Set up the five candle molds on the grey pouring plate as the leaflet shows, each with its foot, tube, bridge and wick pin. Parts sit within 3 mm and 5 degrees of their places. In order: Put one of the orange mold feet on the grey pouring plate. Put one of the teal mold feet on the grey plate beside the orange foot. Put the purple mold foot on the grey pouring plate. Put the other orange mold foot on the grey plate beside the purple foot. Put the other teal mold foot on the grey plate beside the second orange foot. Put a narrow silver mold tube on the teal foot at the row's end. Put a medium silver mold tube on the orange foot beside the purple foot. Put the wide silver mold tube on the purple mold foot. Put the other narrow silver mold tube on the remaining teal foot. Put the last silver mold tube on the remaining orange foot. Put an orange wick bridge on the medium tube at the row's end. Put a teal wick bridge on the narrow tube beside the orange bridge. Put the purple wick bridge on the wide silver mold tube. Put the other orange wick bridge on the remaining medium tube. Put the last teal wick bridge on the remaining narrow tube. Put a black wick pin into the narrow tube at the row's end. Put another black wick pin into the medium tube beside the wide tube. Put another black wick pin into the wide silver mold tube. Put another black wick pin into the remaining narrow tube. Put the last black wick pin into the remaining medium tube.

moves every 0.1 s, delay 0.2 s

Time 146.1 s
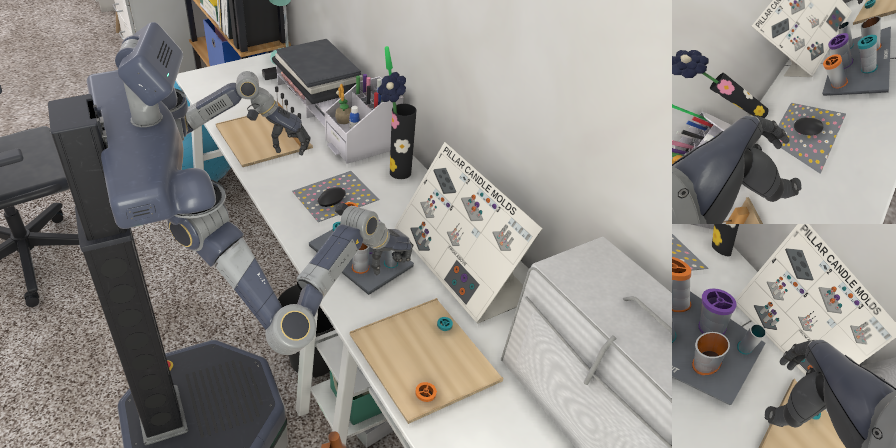C540 R527801562500600500580500560066t515506624i524587626m506587625r490541566l478540559e463769481 L457791685500600499400500508055t515488625i524418625m506419625r490460566l478461559e363775682

R510505447499507500500
R510505448499507500500
R511505448500506500500e481497487
R511504447500506500500e483495487
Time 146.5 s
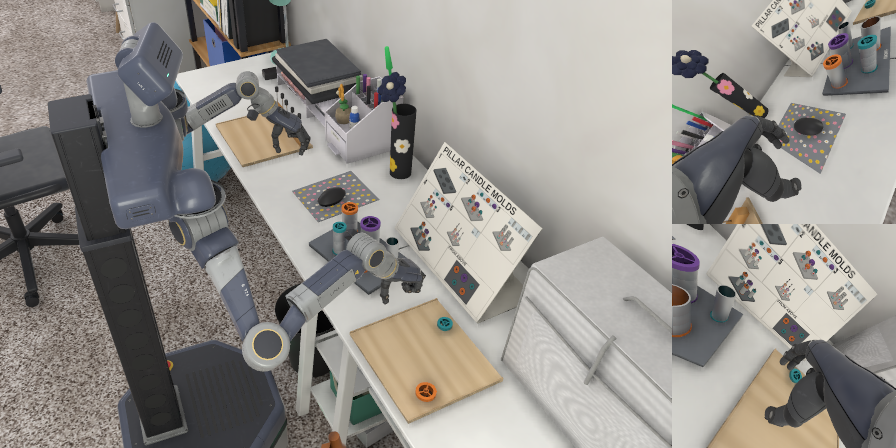C540 R532804539500600500586500551066t515506624i524587626m506587625r490541566l479539560e451771474 L457791685500600499400500508055t515488625i524418625m506419625r490460566l478461559e363775682

R510504447500506500500e486497490
R510505448500506500500e488498493
R510505447500506500500e491497494
R510505448500506500500e494496495
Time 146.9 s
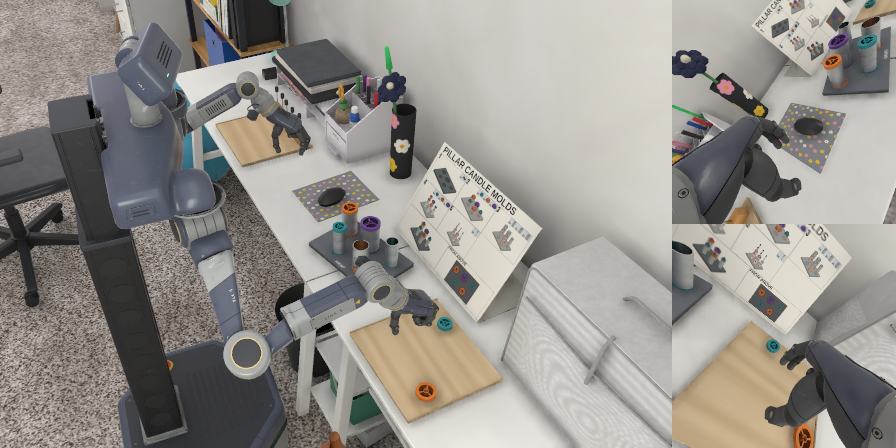C540 R537806515500600500590500543066t515506624i524587626m506587625r490541566l479539560e444769469 L457791685500600499400500508055t515488625i524418625m506419625r490460566l478461559e363775682

R510506451499506500500e496496496
R508509457499506500500e498498498
R505513472500505500500e498502501
R502514488500503499500
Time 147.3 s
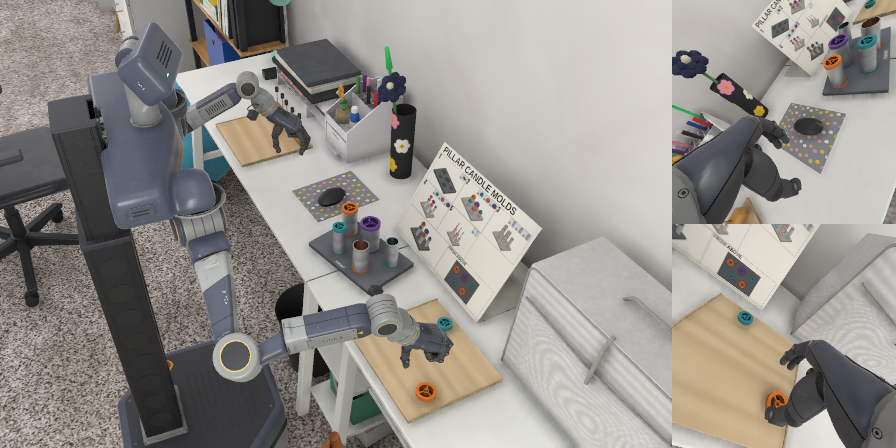C540 R541809493500600500594500535066t515506624i524587626m506587625r490541566l479539560e442768467 L457791685500600499400500508055t515488625i524418625m506419625r490460566l478461559e363775682

R500509497
hold
hold
hold
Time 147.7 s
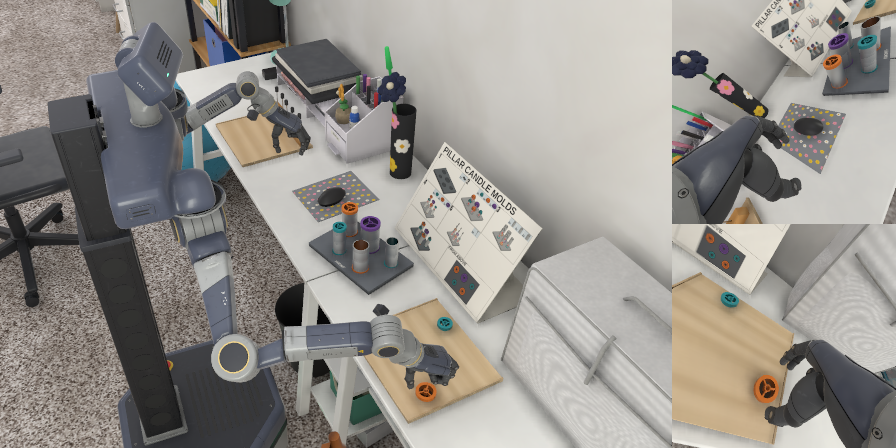C540 R543814487500600500595500531066t515506624i524587626m506587625r490541566l479539560e442769468 L457791685500600499400500508055t515488625i524418625m506419625r490460566l478461559e363775682

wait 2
R499499501
R499499502
R499499501
hold
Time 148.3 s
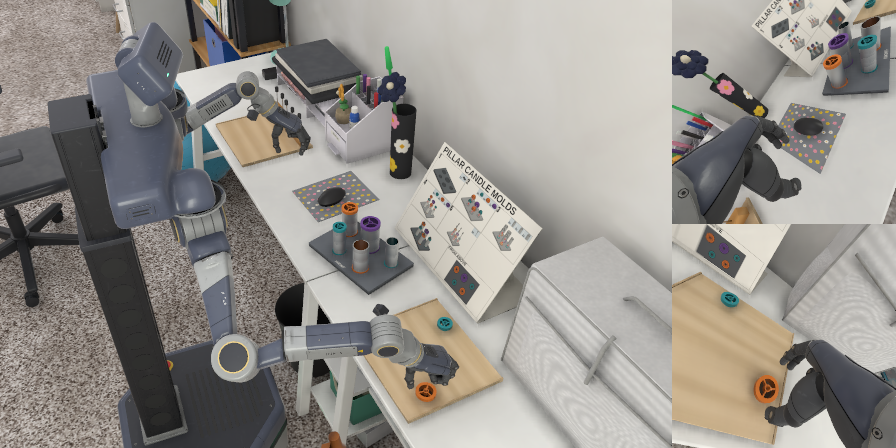C540 R542814488500600500595500531066t515506624i524587626m506587625r490541566l479539560e442769468 L457791685500600499400500508055t515488625i524418625m506419625r490460566l478461559e363775682

hold
R499507500500501500500t500501500m500499500
R499514500t500506500i500498500m500497500l500500499
R499518501t500503500
R499518500t500504500
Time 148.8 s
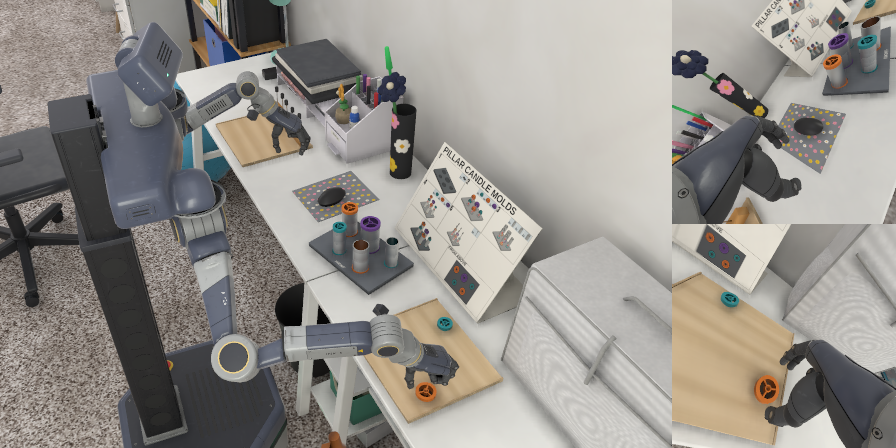C540 R542815488500600500595500530066t515506624i524587626m506587625r490541566l479539560e441770468 L457791685500600499400500508055t515488625i524418625m506419625r490460566l478461559e363775682

R499515500t500510500i499494500m500494500r500500498l500501498
R499512500t500502500i500499500m500499500r500500501l500501500
R499506500500500500500t500507500i500496500m500496500r500500499l500500499
Rt500496500i500501500m500502500r500500501l500500501
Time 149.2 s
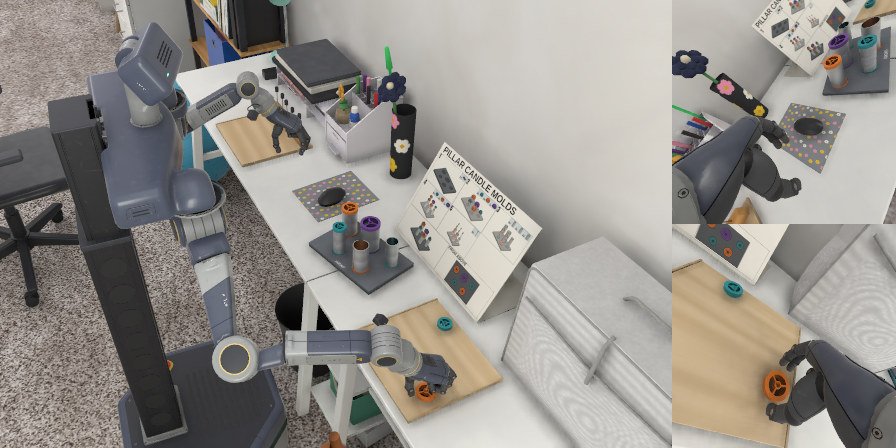C540 R542823488500600500595500530053t515514625i523582626m506582625r490541565l479539558e441774471 L457791685500600499400500508055t515488625i524418625m506419625r490460566l478461559e363775682

R499499500m500501500
hold
Rt500504500i500496500m500495500
hold
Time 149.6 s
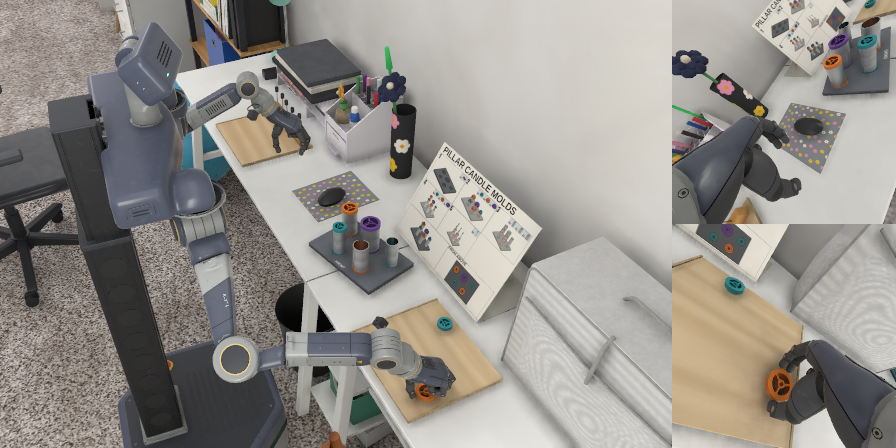C540 R542825488500600500595500530054t515513625i523582626m506582625r490540565l479539559e441774471 L457791685500600499400500508055t515488625i524418625m506419625r490460566l478461559e363775682

Ri500496500m500495500
Rt500504500i500495500m500495500
R499499500500499500500t500504500i500495500m500495500
Rt500504500i500494500m500495500
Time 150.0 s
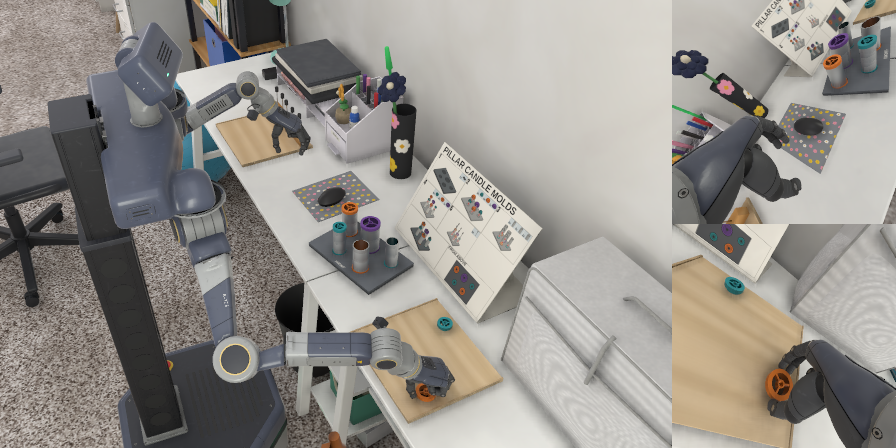C540 R542824488500600500595500530047t515516625i523579626m506577625r490540566l479539559e441774471 L457791685500600499400500508055t515488625i524418625m506419625r490460566l478461559e363775682

Rt500501500i500499500m500499500
R499500500500499500500t500508499i500497499m500497499r500500499
Rt501515497i500494499m500495498r500500497l500500498
Rt501519496i499492498m500492497l501500497
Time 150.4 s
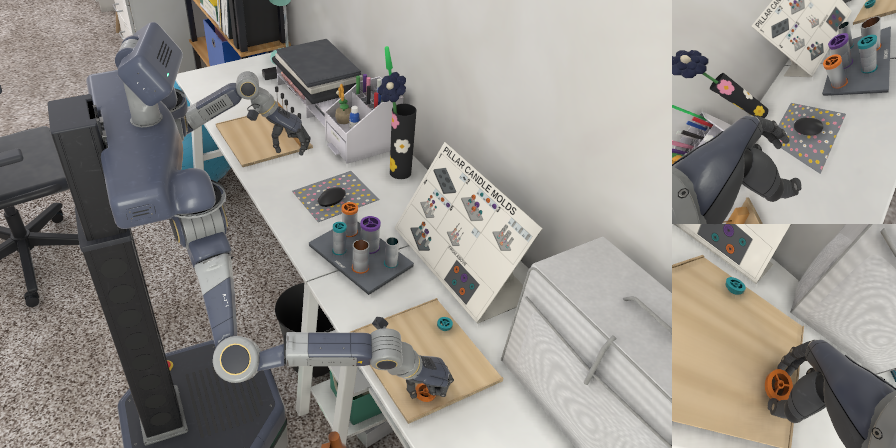C540 R542824488500600500595500531043t515517625i524575626m506574626r490540566l479539559e441774471 L457791685500600499400500508055t515488625i524418625m506419625r490460566l478461559e363775682

R499498500500499500500r500500497
R499490500t501518496i499490498m500490497r500500497l501501498e502494495
R499481503500498500500r500500497l500500498e501491493
R494479516499496499500m500491498r500500497l500500498e498495496
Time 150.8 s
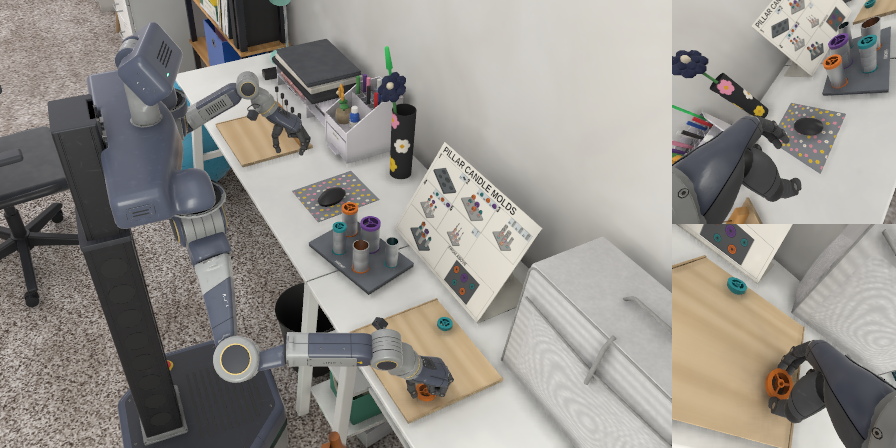C540 R542824488500600500594500533040t516519624i524575625m506574625r490540562l479540556e441773470 L457791685500600499400500508055t515488625i524418625m506419625r490460566l478461559e363775682

R489482532498495499500e496500499
R486486542498495499500r500501497l500501498e496503501
R484488546498495499500e498504502
R484489547498494498500e501504503
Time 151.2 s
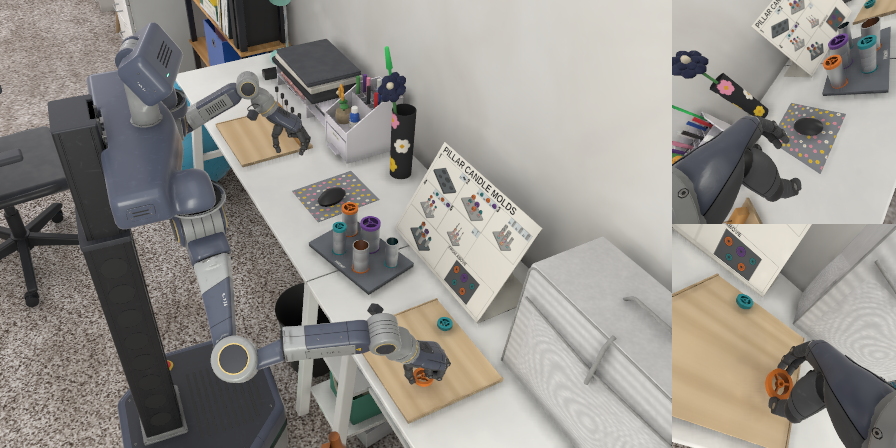C540 R539816497501600498592500538040t515519624i524575625m506574625r490540559l479540554e440772469 L457791685500600500400500508055t515488625i524418625m506419625r490460566l478461559e363775682

R484489547498494498500r499501499l500501498e504503504
R484489547498494499500e508502505
R484489547498494499500e512502507
R484489547498494499500r500501499e514502508
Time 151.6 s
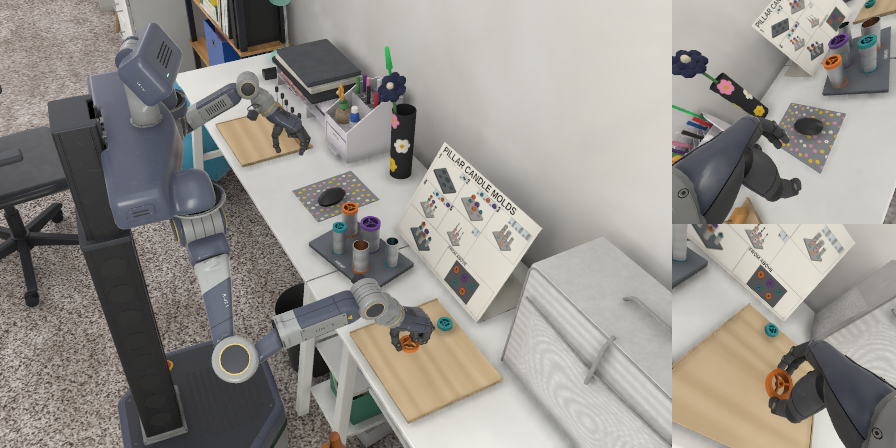C540 R533811518504600494589499546040t515519624i524575625m506574625r490542557l478541552e442774471 L457791685500600499400500508055t515488625i524418625m506419625r490460566l478461559e363775682

R483489547498494499500e518501509
R483489547498494499500e521500511
R484489547499494499500e524499513
R485489547499494499500e526498516
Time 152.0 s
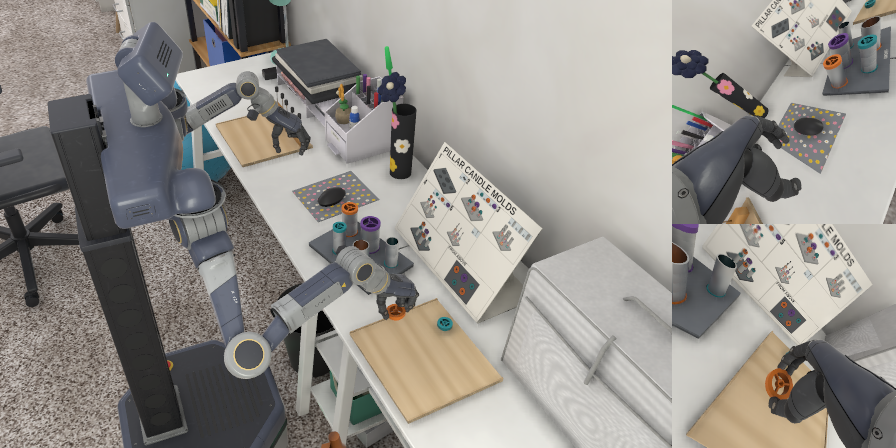C540 R526806539506599492584499554040t515519624i524575625m506574625r490543556l478542551e449774475 L457791685500600499400500508055t515488625i524418625m506419625r490460566l478461559e363775682

R484489546498494498500e529497519
R484489546498494498500e530496522
R484489546498495499500e531495526
R484489547498495499500e532493530
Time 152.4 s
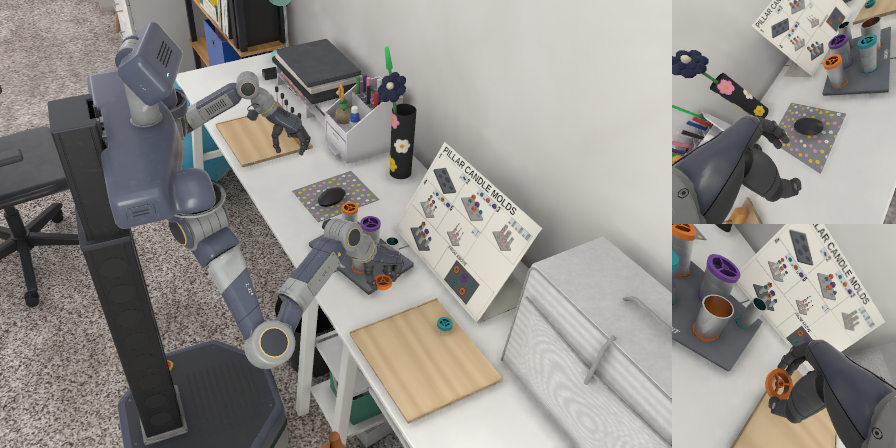C540 R520802558509599490579499561040t515519624i524575625m506574625r490543556l478542551e458773481 L457791685500600499400500508055t515488625i524418625m506419625r490460566l478461559e363775682

R484489546498494498500e531492534
R485490543498494498500e527492533
R486491539499495499500e523492532
R489493529499496499500
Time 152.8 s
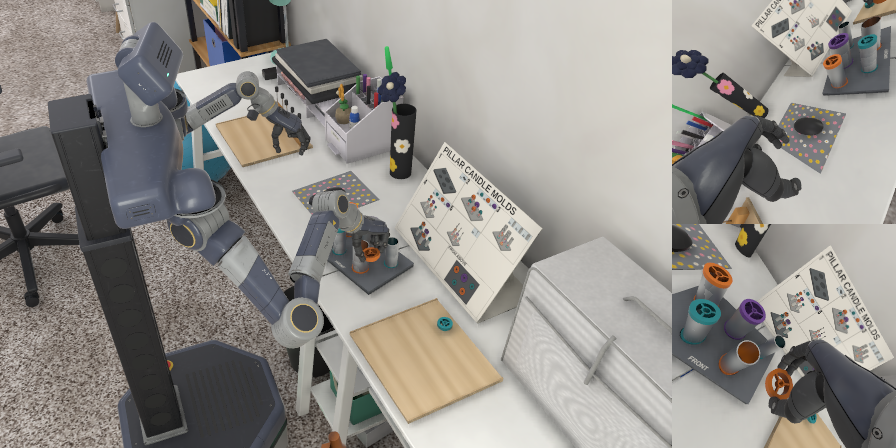C540 R513797579512598487574500567040t515519624i524575625m506574625r490543556l478542551e472770494 L457791685500600499400500508055t515488625i524418625m506419625r490460566l478461559e363775682

R493495518
R496497508
Rt502518497
hold
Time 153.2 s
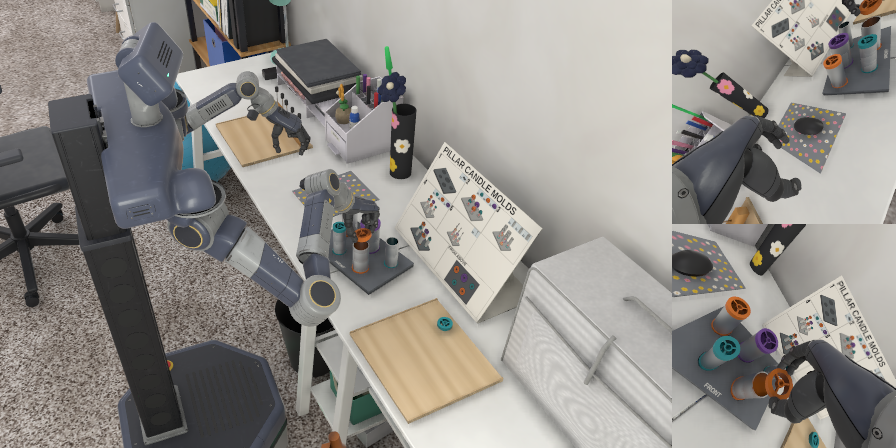C540 R508794593514598486570500572040t515519624i524575625m506574625r490543556l478542551e480767506 L457791685500600499400500508055t515488625i524418625m506419625r490460566l478461559e363775682

hold
hold
hold
hold
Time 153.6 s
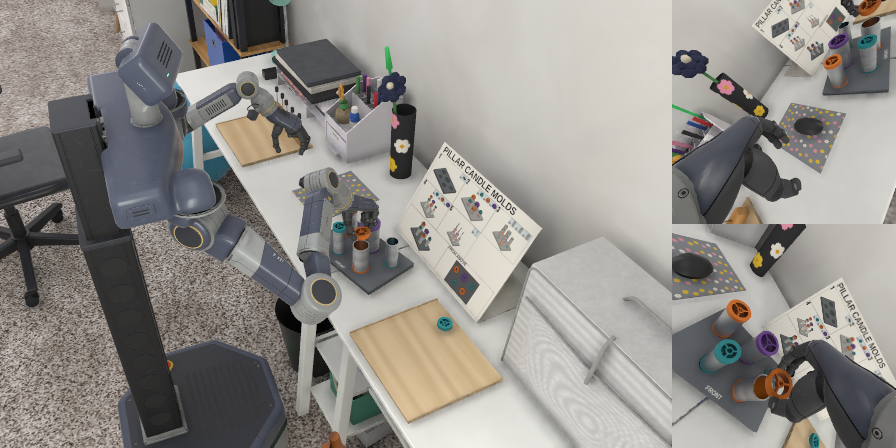C540 R508794593514598486570500572040t516519625i524575625m506574625r490543556l478542551e480768506 L457791685500600499400500508055t515488625i524418625m506419625r490460566l478461559e363775682

R500500498
hold
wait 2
R498509499500499500500
R497517499
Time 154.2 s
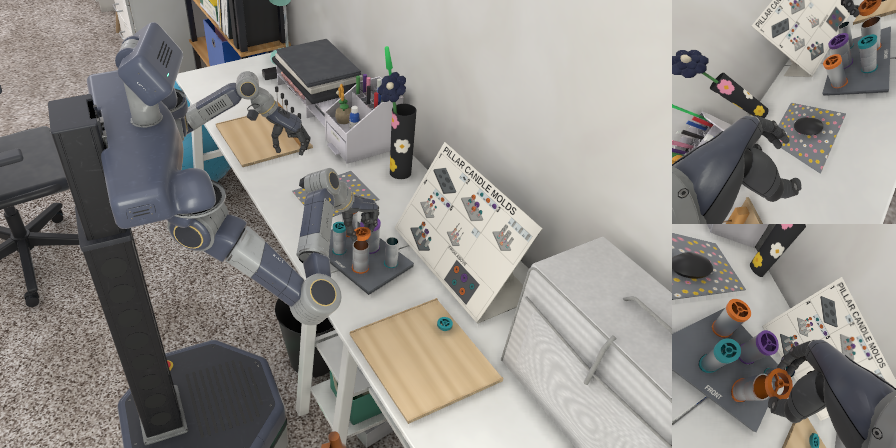C540 R509794592514598486570500572040t516519625i524575625m506574625r490543556l478542551e480768506 L457791685500600499400500508055t515488625i524418625m506419625r490460566l478461559e363775682

R498516499
R499510499
R500506499
R499504499
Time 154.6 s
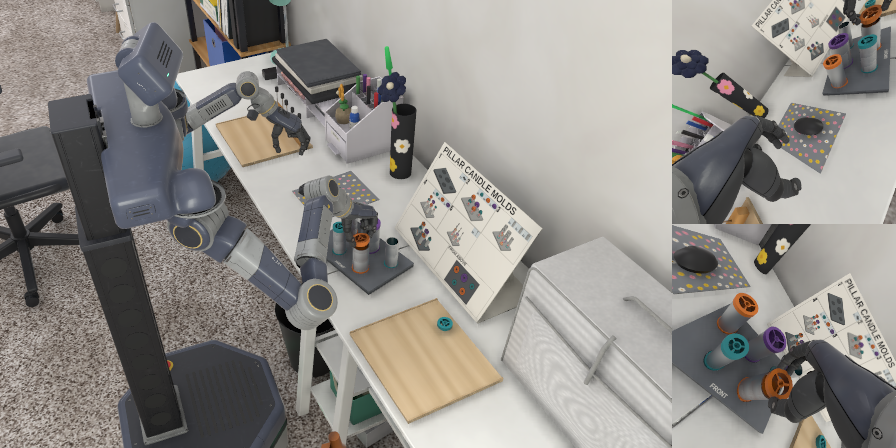C540 R508801592514598486569500572040t516519625i524575625m506574625r490543556l478542551e477771505 L457791685500600499400500508055t515488625i524418625m506419625r490460566l478461559e363775682

R497502501
R496501502
R498501500503500504500
R501502498507500508500e493503490
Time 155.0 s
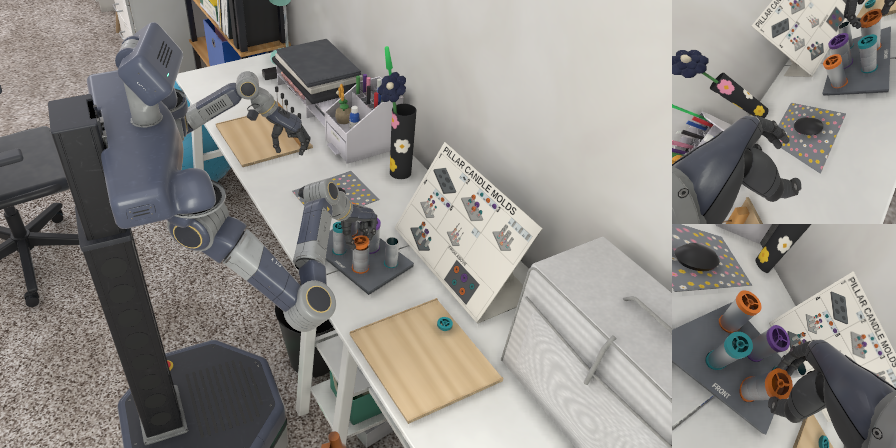C540 R507802593514598486569500572040t516519625i524575625m506574625r490543556l478542551e477772505 L457791685500600499400500508055t515488625i524418625m506419625r490460566l478461559e363775682

R503502496509500509500
R503502495509500508500
R502502496506500505500
R501501498503500502500
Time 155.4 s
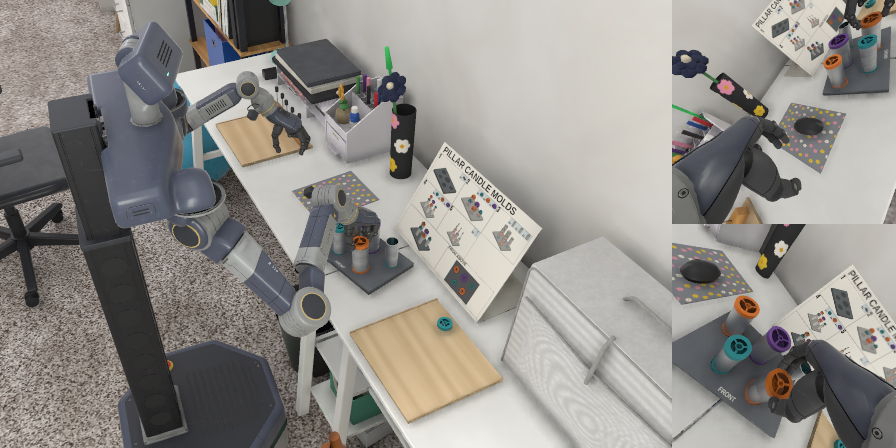C540 R508804592502600498569500572040t516519625i524575625m506574625r490543556l478542551e473774500 L457791685500600499400500508055t515488625i524418625m506419625r490460566l478461559e363775682

hold
hold
Rt501514497i499492499m500493498
Rt500505500i500497500m500498500
R499500499499501500500t500499500i500501500m500501500
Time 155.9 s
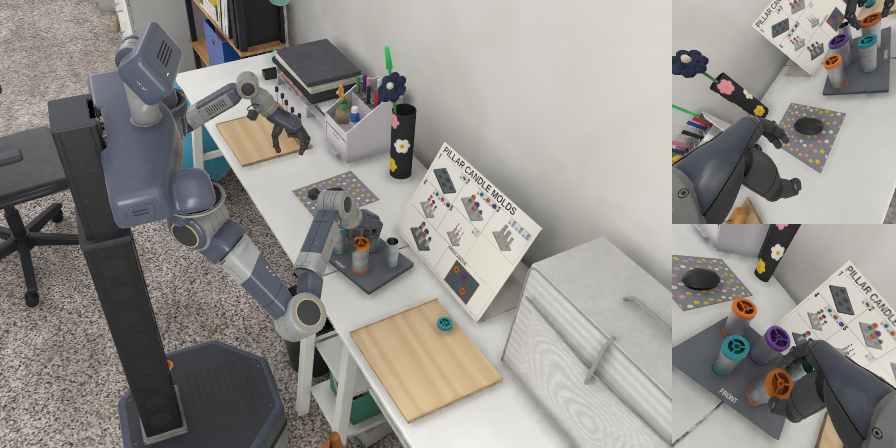C540 R508804592500600500569500572040t516519625i524575625m506574625r490543556l478542551e471775500 L457791685500600499400500508055t515488625i524418625m506419625r490460566l478461559e363775682

Rt500498500i500502500m500502500
Rt500497500i500504500m500503500
R500498499501501500500t500496500i500504500m500504500
R500490499t500494500i500506500m500507500r500500503l500499504
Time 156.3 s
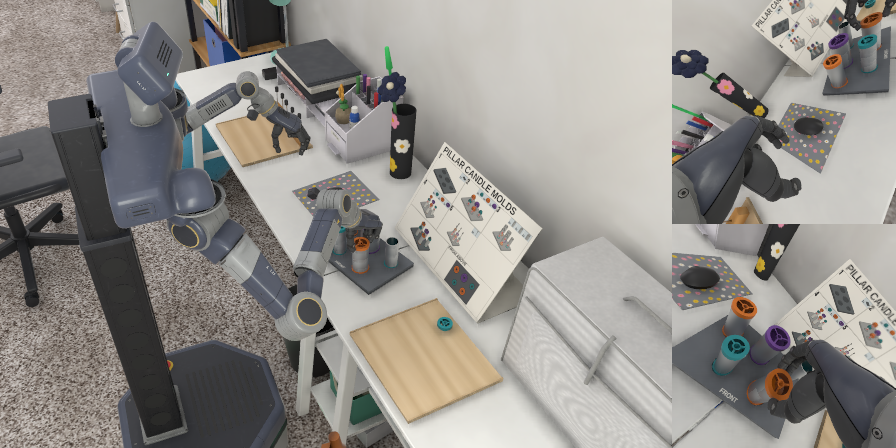C540 R508804592500600499570500572046t516516625i524577625m507576625r490543556l478542551e472775500 L457791685500600499400500508055t515488625i524418625m506419625r490460566l478461559e363775682

R501482498500501500500r500499504l500499503
R509483489500502500500r500498507l501498506
R520489478500503500500t499499500l500499503e501492488
R529498469500504500500r500501503l500500503e496494483
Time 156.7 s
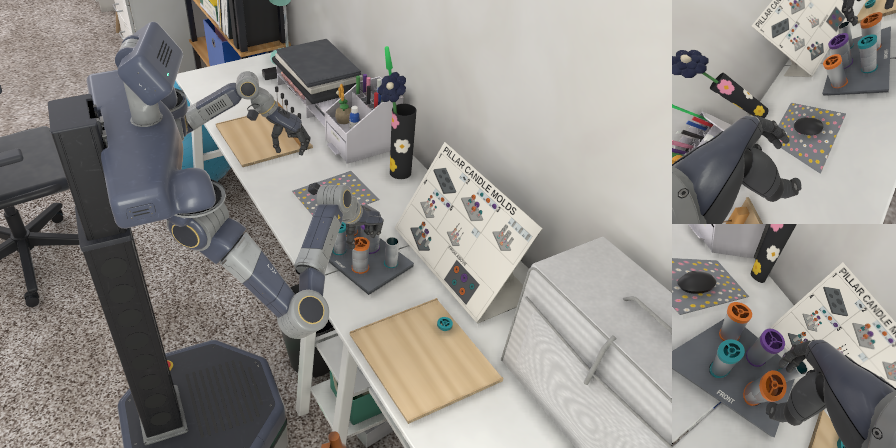C540 R510798590500600500571500570057t516511625i524583625m507583625r490541561l478540555e473773499 L457791685500600499400500508055t515488625i524418625m506419625r490460566l478461559e363775682

R533505465500505500500r500500502l500500502e491498483
R534508463500505500500t500501500r500500502e490500484
R534509463500504500500e491499486
R534509463500504500500r500499501l501500501e493498489
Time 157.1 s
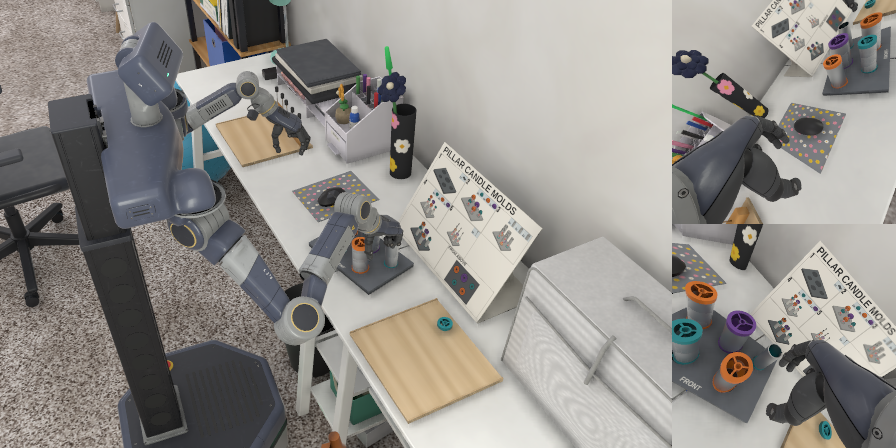C540 R522799578500600500576500565058t515510625i524583625m507583625r490541564l478540558e471771494 L457791685500600499400500508055t515488625i524418625m506419625r490460566l478461559e363775682

R534509463500504500500e496497491
R534509463500505499500e498497493
R534508464500505499500e500496495
R534508464500504500500e503494498
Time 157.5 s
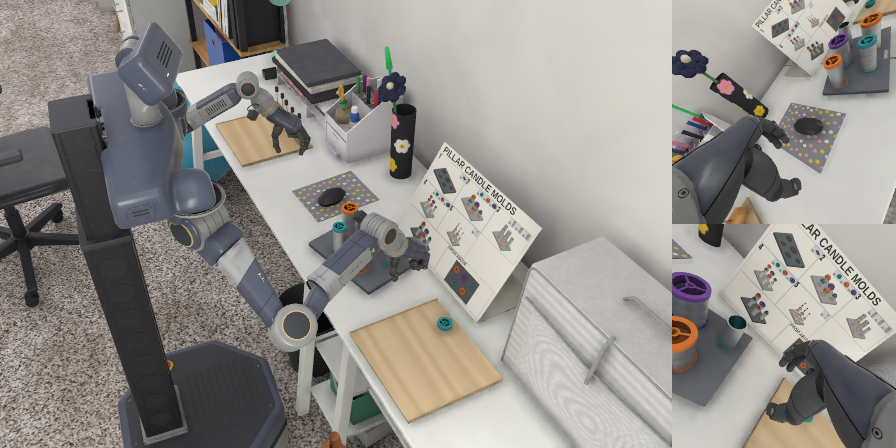C540 R540804559500600500580500560057t515511625i524583625m507583625r490540566l479540559e468770487 L457791685500600499400500508055t515488625i524418625m506419625r490460566l478461559e363775682

R534509464499504500500e504494500
R531510467500504499500e505495502
R526512471500504499500e505497503
R516514481500504499500e503500503
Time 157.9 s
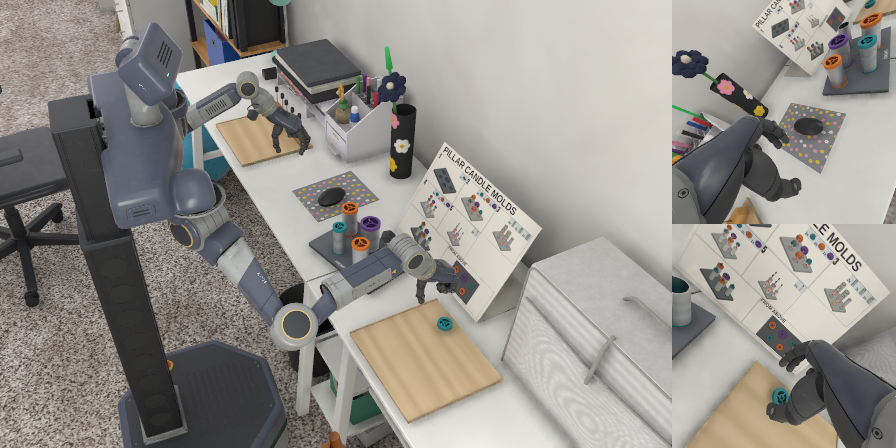C540 R553808546499600500583501555057t515511625i524583625m507583625r490540566l479540559e469768487 L457791685500600499400500508055t515488625i524418625m506419625r490460566l478461559e363775682

R506515493
R501509498
hold
hold
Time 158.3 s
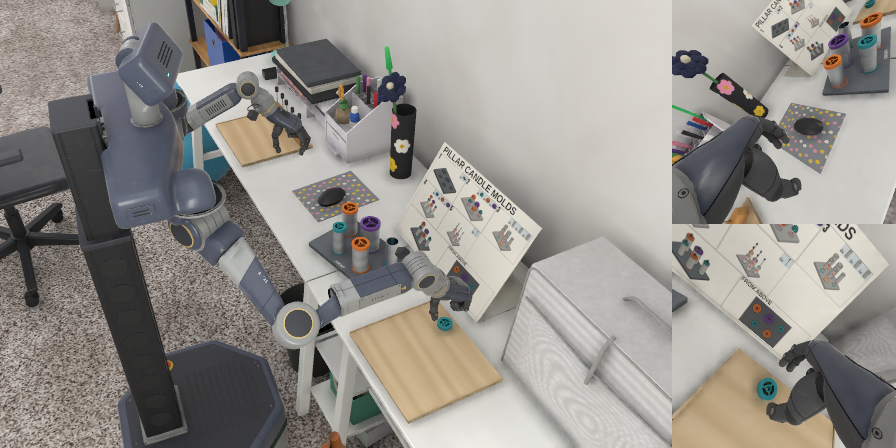C540 R560814539500600500586500552057t515511625i524583625m507583625r490540566l479540559e470768488 L457791685500600499400500508055t515488625i524418625m506419625r490460566l478461559e363775682

hold
hold
hold
R499499501
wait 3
R499507500500501500500t500504500i500496500m500495500
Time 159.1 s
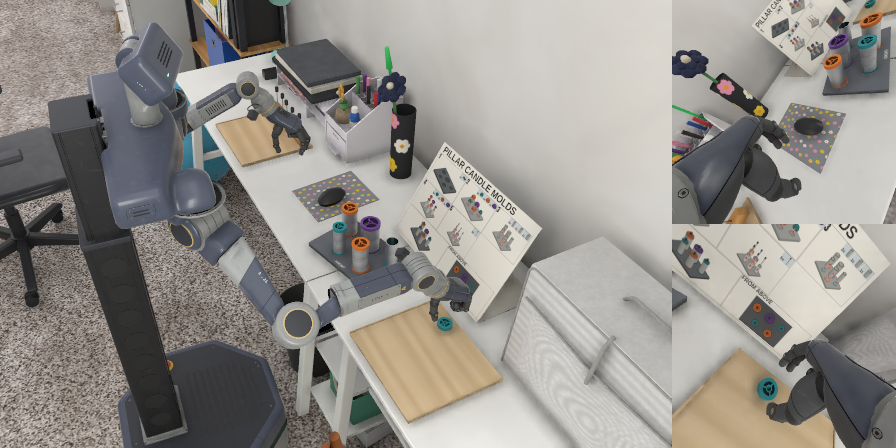C540 R560814539500600500586500552057t515511625i524583625m507583625r490540566l479540559e470768488 L457791685500600499400500508055t515488625i524418625m506419625r490460566l478461559e363775682

R499514500
R498517500t500501500i500499500m500499500
R499517499t500507499i499496500m500497499r500500499l500500499
R499515499t500502500i499498500m500498500r500500501l500499500
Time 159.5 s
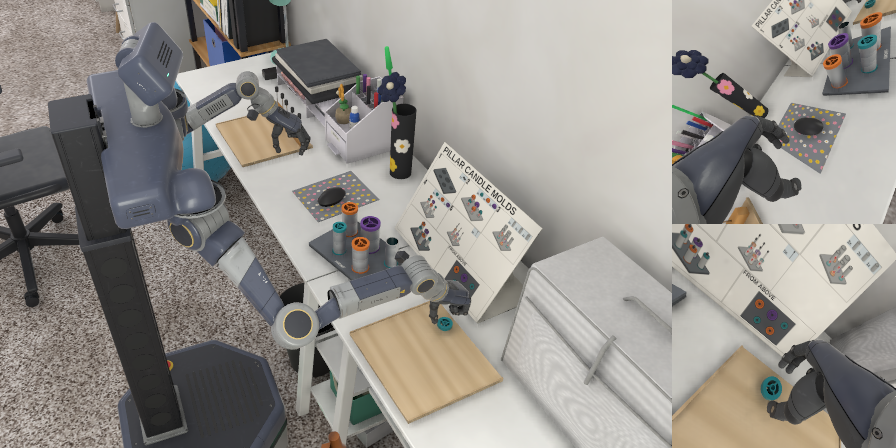C540 R560819539500600500586500551051t515514625i524580625m507579625r490540566l479540559e469770489 L457791685500600499400500508055t515488625i524418625m506419625r490460566l478461559e363775682

R499511499t500506499i499496499m500495499r500500499l500500499
R499506500t500498500i500501500m500501500r500500501l500500501
hold
hold
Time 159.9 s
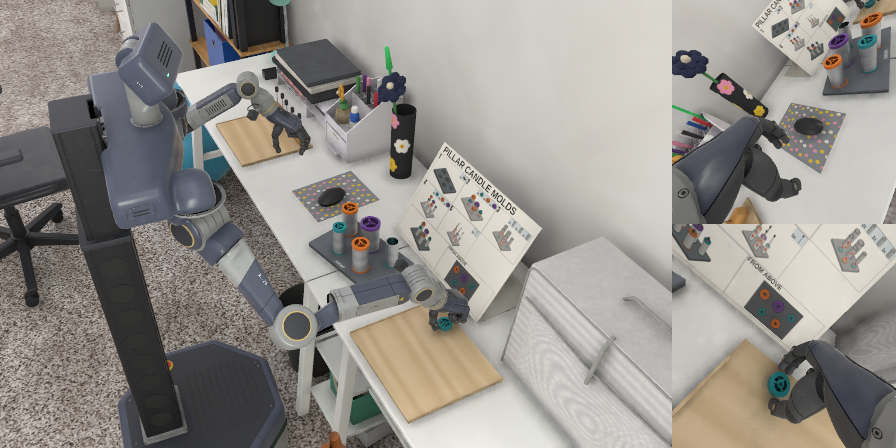C540 R560825539500600500586500551043t515518624i523576625m507576625r490540565l479539559e468773490 L457791685500600499400500508055t515488625i524418625m506419625r490460566l478461559e363775682

hold
R500499500t500504500i500496500m500496500
Rt500505500i500495500
R500499499500499500500t500505500i500495500m500496500
Rt500504500i500495500m500496501
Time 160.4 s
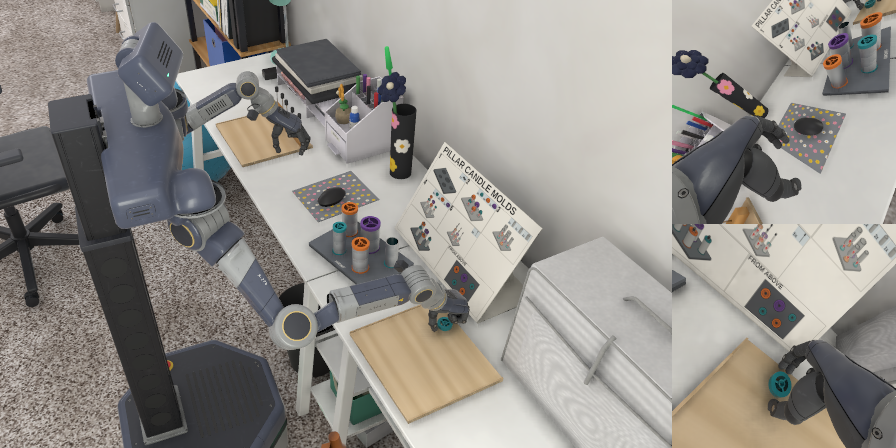C540 R560825539500600500586500551046t515516624i523578625m507578625r490540566l479539560e468773491 L457791685500600499400500508055t515488625i524418625m506419625r490460566l478461559e363775682

R499499500t500504500i500495500m500496501
R499499500500499500500t500504500i500495500m500495500
Rt500499500i501500500m500494500
Rt500503499i500498499m500498499
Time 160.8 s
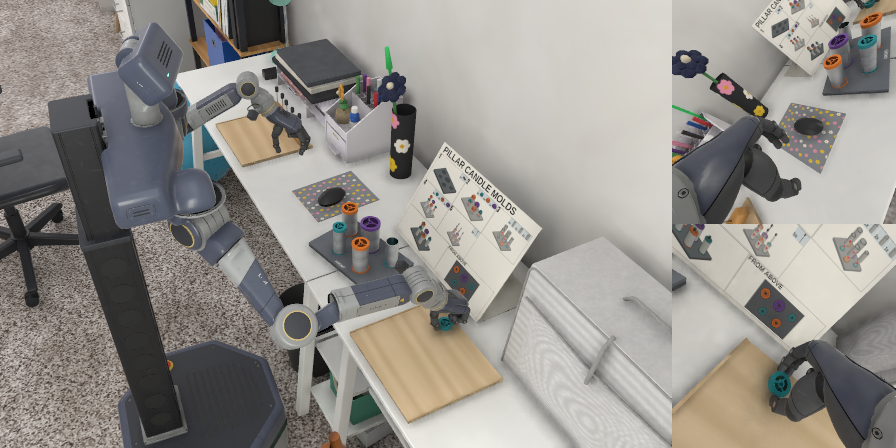C540 R560825539500600500585500552035t515521625i523571626m507572626r490540566l479539560e468772491 L457791685500600499400500508055t515488625i524418625m506419625r490460566l478461559e363775682

Rt501511498i499495499m500496499r500501498l500500498
R499498500500499500500t501515497i499494499m500496498r500500497l501500497
R499490500r500500497
R497481503499498499500i499493499m499494498r500500497l501501497
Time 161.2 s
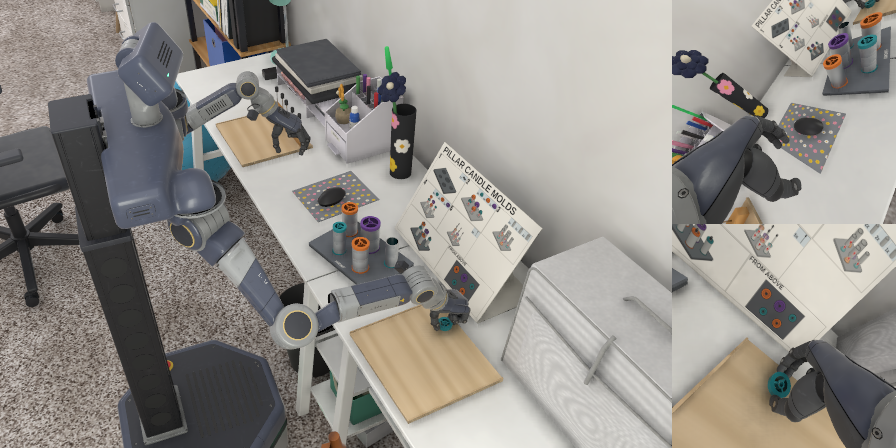C540 R560824539500600500585500553032t515522624i524570625m507570626r490540565l479539558e469772491 L457791685500600499400500508055t515488625i524418625m506419625r490460566l478461559e363775682

R490477515497497498500r500500497
R483478529496495497500r500500497l500500498e503495498
R479480538496495496500r500500497l500500498e504496501
R477482542497495497500t501514497i499492498m500493498l500500498e506497506
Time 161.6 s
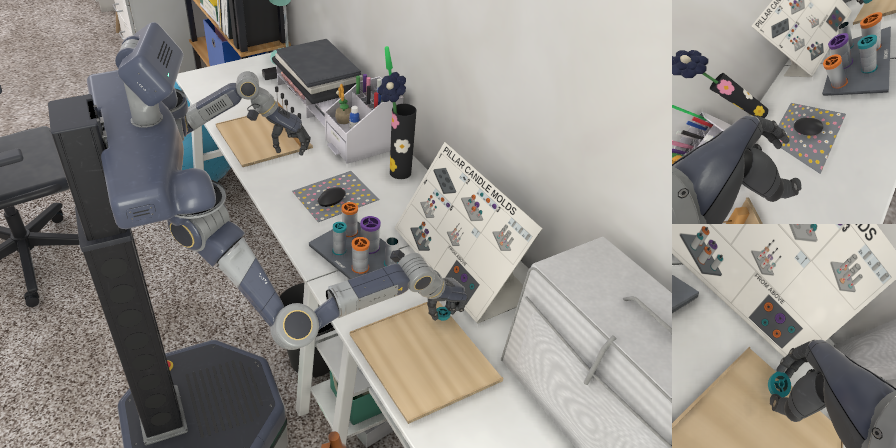C540 R556816546503600496582500557032t515523624i523570626m506570625r490540561l479540555e469770489 L457791685500600499400500508055t515488625i524418625m506419625r490460566l478461559e363775682

R476482543497494497500t501516496i499491497m500492497r500501497l500501498e509497510
R477482543496494497500t501517496l500501498e512496512
R477483543496495497500e514494515
R476482542496495497500r499501499l500501499e515493518
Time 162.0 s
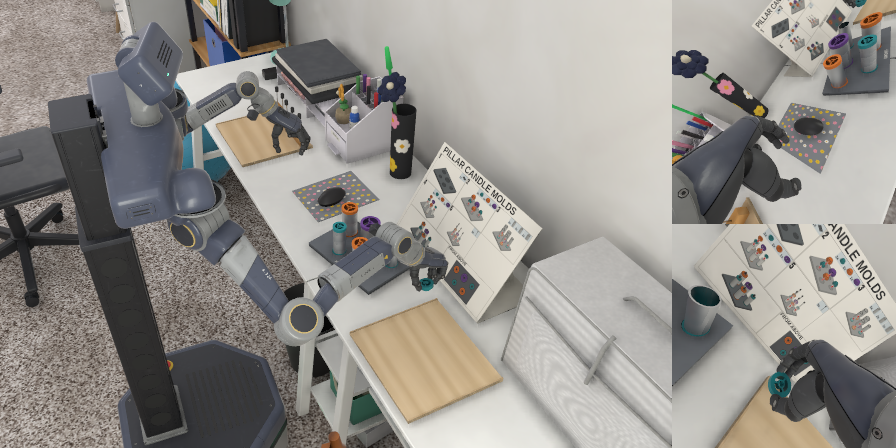C540 R548809562508599492578499563031t515523624i523569625m506570625r490541558l479541553e471769491 L457791685500600499400500508055t515488625i524418625m506419625r490460566l478461559e363775682

R476482542496495497500l500501499e516492521
R477483542496495497500e517491524
R478483540497495497500r500501499e517490525
R480485536497495497500e515490524
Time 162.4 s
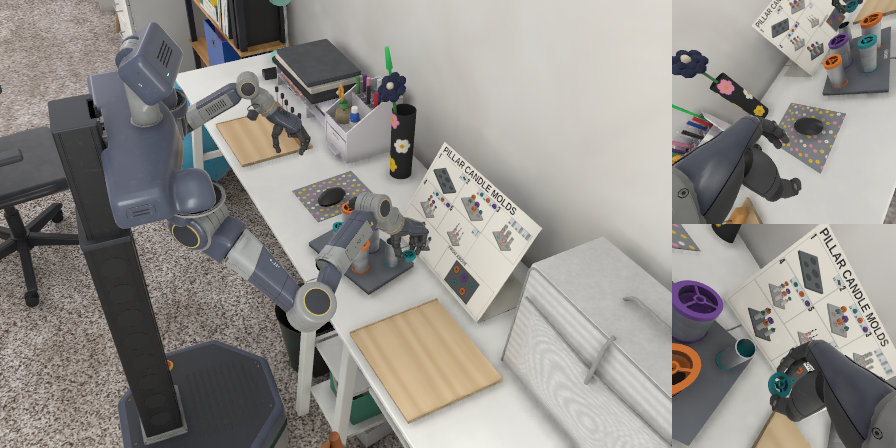C540 R536800583514598485572500569031t515523624i524569625m506569625r490542557l478542551e480765502 L457791685500600499400500508055t515488625i524418625m506419625r490460566l478461559e363775682

R485489526498496498500
R490492516499498499500
R495496507
R498499502500499500500
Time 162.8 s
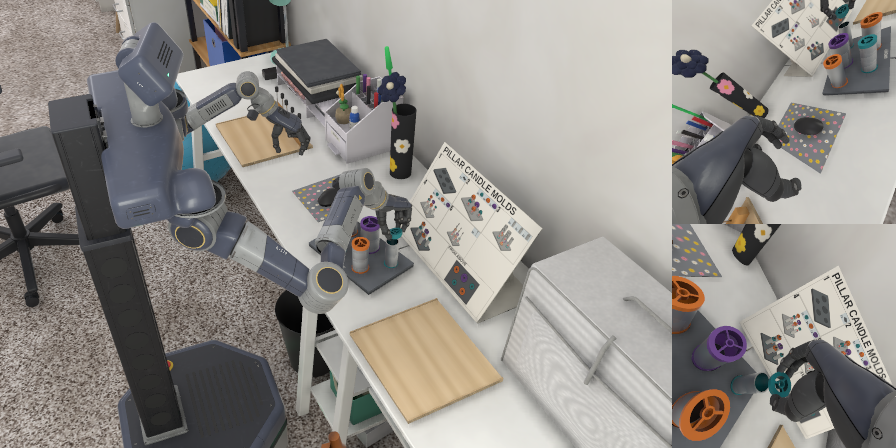C540 R530795596518597483568500573031t515523624i524569625m506569625r490542556l478542551e484762510 L457791685500600499400500508055t515488625i524418625m506419625r490460566l478461559e363775682

hold
hold
hold
hold
R500499498
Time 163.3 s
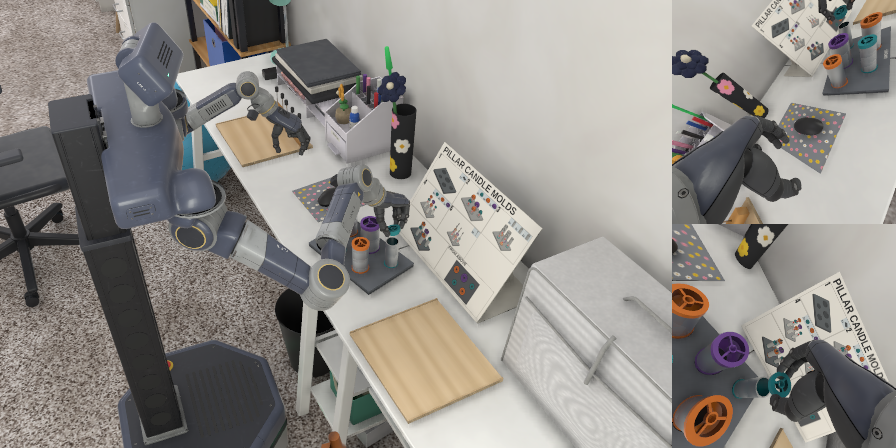C540 R530795596518597483567500574031t515523624i524569625m506569625r490542556l478542551e485762511 L457791685500600499400500508055t515488625i524418625m506419625r490460566l478461559e363775682

hold
hold
R499500498
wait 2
R498508500500500499500
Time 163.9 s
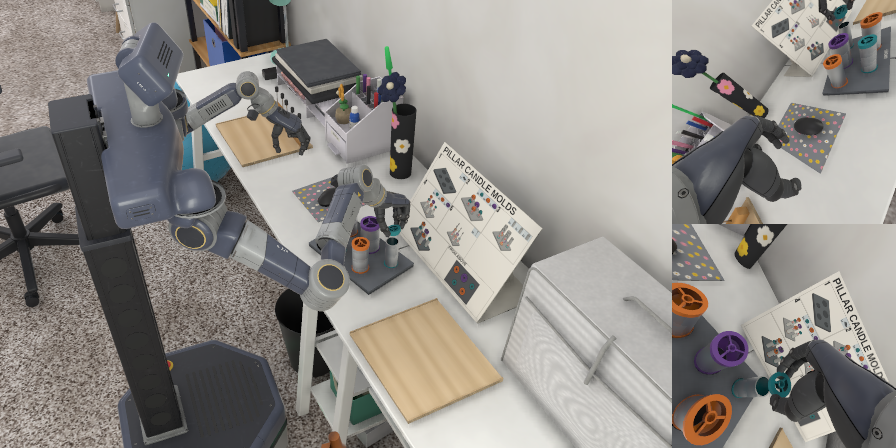C540 R530795596518597483567500574031t515523624i524569625m506569625r490542556l478542551e484762510 L457791685500600499400500508055t515488625i524418625m506419625r490460566l478461559e363775682

R498516500
R498515500t500518496m501493498r500501500
R499510499
R499506499
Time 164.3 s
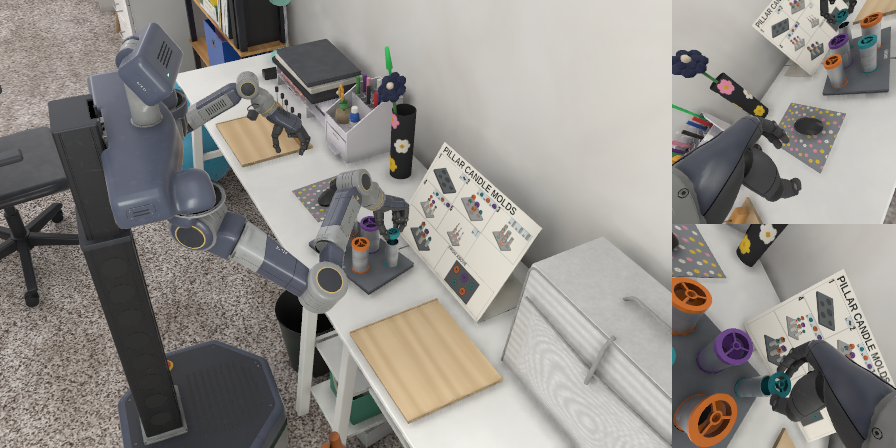C540 R529799596519597483567500574031t515523624i524569625m506569625r490542556l478542551e483765510 L457791685500600499400500508055t515488625i524418625m506419625r490460566l478461559e363775682

R499504500
R497502501
R496501502
R498501500504501505500
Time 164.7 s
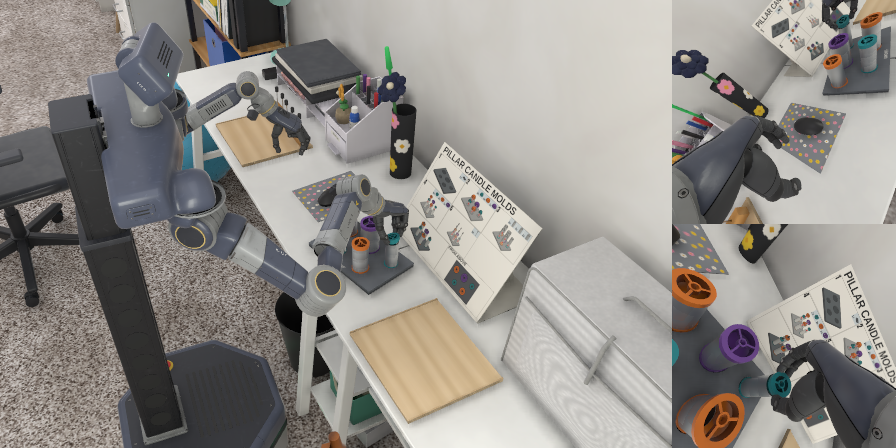C540 R529802596519597483567500574031t513523624i524569625m507570625r490543556l478542551e482766511 L457791685500600499400500508055t515488625i524418625m506419625r490460566l478461559e363775682

R501502497509501510500t503517496e496502492
R504502495511500512500
R504501495511500511500
R503501497507500507500
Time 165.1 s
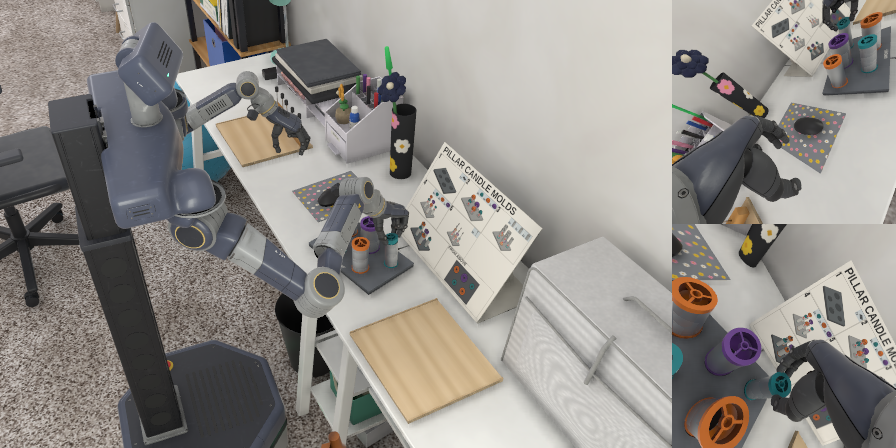C540 R529803597509599491568500573031t514523624i524569625m507570625r490543556l478542551e481767508 L457791685500600499400500508055t515488625i524418625m506419625r490460566l478461559e363775682

R501501498503500503500
hold
hold
hold
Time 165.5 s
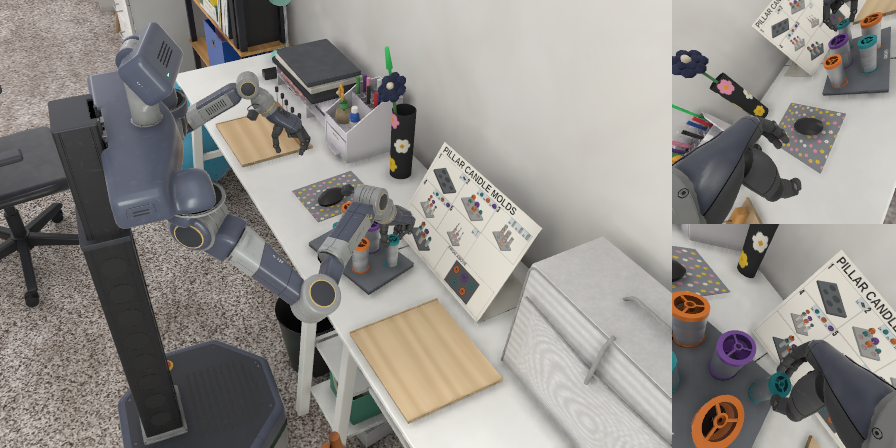C540 R530804596500600500568500573032t514523624i524569625m507570625r490543556l478542551e479769507 L457791685500600499400500508055t515488625i524418625m506419625r490460566l478461559e363775682

Rt501509498i499496499m500496499 L500499508501498500500t500492500i499509500m500508500
R500500499500499500500t500499500i500499500m500499500 L501497519501496500500t500488500i499512500m500512500
Rt500498500i500501500m500502500 L501496530500494500500t500488500i500512500m500512500
Rt500498500i500503500m500503500 L501496539500493500500t500489500i500506500m500505500
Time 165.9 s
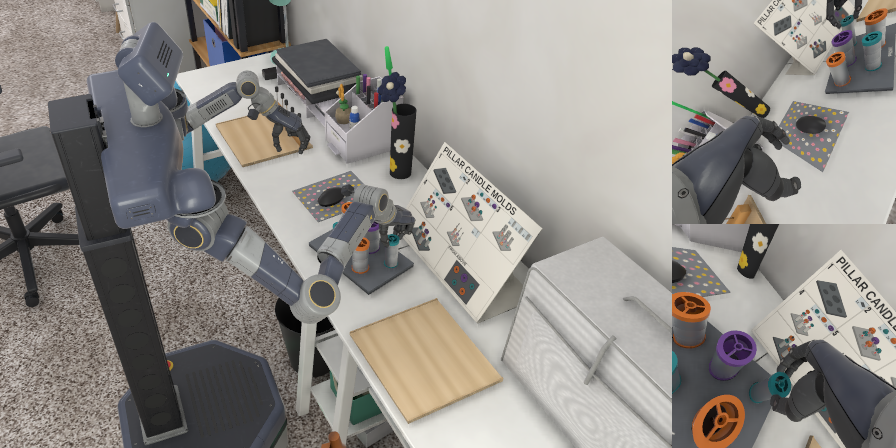C540 R530804596500600500567500574033t514522624i524569625m507570625r490543556l478542551e479769507 L457790689500600500400500505041t515482625i523426626m506426625r490460566l478461559e364774682

R499500499500499500500t500497500i500504500m500504500 L502495545500492500500t500496500i500506500m500505500
R499498499t500494500i500507500m500507500r500499502l500499501 L503494547500491500500t500496500i500504500e507485513
R499490499t501495500r500500504l500500503 L502494547501491500500t500496499i500504499m500503499e507483513
R499480497501500500500i500504500r500498506l500499503 L502494548501491500500t500499500i500501500m500501500e510485511
